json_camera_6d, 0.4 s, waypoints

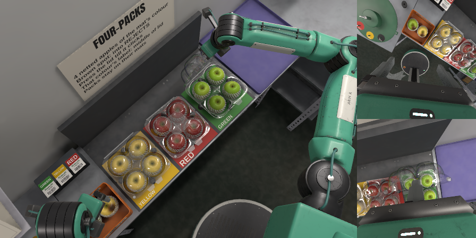R 106 -241 1076, -20 8 98, 72 -66 21, 0. L -209 255 746, 1 33 95, 40 -87 30, 110. Base. Camera 1193, 0 -32 -95
{"right": {"position": [0.106, -0.241, 1.076], "rotation": [-0.659, -0.749, -0.072, 0.725, -0.658, 0.206], "gripper": 0.000}, "left": {"position": [-0.209, 0.255, 0.746], "rotation": [-0.917, -0.376, 0.136, 0.400, -0.867, 0.297], "gripper": 0.110}, "base": [0.000, 0.000, 0.000]}

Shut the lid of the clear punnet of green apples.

{"right": {"position": [0.182, -0.150, 1.095], "rotation": [-0.671, -0.742, 0.002, 0.725, -0.655, 0.211], "gripper": 0.001}, "left": {"position": [-0.209, 0.255, 0.746], "rotation": [-0.917, -0.376, 0.136, 0.400, -0.867, 0.296], "gripper": 0.110}, "base": [0.000, 0.000, 0.000]}
